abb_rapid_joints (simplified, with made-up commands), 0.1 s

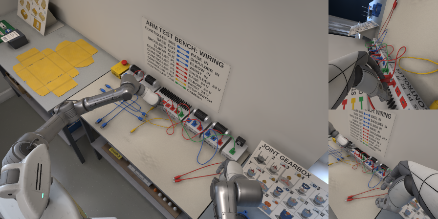R joints 72 98 -56 120 112 -52 26, 563 -330 1123, -12 32 -94, 93 37 0, 12, tips 15 31 134, 17 71 135, 7 47 80, -11 43 71. L joints 47 42 -31 93 70 -59 -65, 783 190 925, 64 -1 -77, 3 100 1, 0, tips 18 -41 121, 19 -63 124, 7 -49 68, -11 -46 60. Torso joints 682. Base. Camera 132 -455 2058, 44 42 -79, 69 -73 0
T_ROB_R: MoveAbsJ [71.7,98.0,-56.5,120.3,112.2,-52.2,25.6], v10, fine, tool0;
T_ROB_R: g_MoveTo 12.0;
T_ROB_R: Set_thumb [15.3,30.6,134.0];
T_ROB_R: Set_index [16.7,70.5,135.0];
T_ROB_R: Set_middle [6.8,47.0,80.3];
T_ROB_R: Set_ring [-10.7,43.5,71.3];
T_ROB_L: MoveAbsJ [47.1,41.8,-31.1,92.8,70.3,-59.2,-65.4], v10, fine, tool0;
T_ROB_L: g_MoveTo 0.0;
T_ROB_L: Set_thumb [18.2,-41.2,120.8];
T_ROB_L: Set_index [19.1,-62.7,123.6];
T_ROB_L: Set_middle [6.9,-48.5,67.6];
T_ROB_L: Set_ring [-10.7,-46.2,60.1];
Set_torso [681.8];
Set_base [0.0,0.0,0.0];

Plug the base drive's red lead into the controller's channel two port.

T_ROB_R: g_MoveTo 11.9;
T_ROB_R: Set_thumb [14.9,30.3,133.9];
T_ROB_R: Set_index [16.5,71.0,135.1];
T_ROB_R: Set_middle [6.7,46.8,80.2];
T_ROB_R: Set_ring [-10.7,42.8,70.9];
T_ROB_L: MoveAbsJ [44.8,40.9,-30.2,91.4,71.5,-52.4,-76.5], v100, fine, tool0;
T_ROB_L: Set_thumb [21.3,-71.2,105.7];
T_ROB_L: Set_index [26.2,-30.7,99.6];
T_ROB_L: Set_middle [6.9,-49.0,68.0];
T_ROB_L: Set_ring [-10.6,-45.4,60.8];
Set_base [-0.2,-0.2,0.0];
